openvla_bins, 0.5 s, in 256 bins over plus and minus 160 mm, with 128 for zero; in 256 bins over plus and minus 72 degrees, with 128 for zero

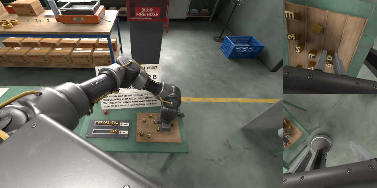R 463 133 343, 0 64 77, 88 36 -30, 110. L 133 209 763, 0 64 77, -7 76 -64, 20. Base. Head 28 50. Camera 744, 0 -64 -77

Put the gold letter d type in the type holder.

128 128 128 128 128 128 255 128 122 121 128 128 128 23 128 128 128 128 128
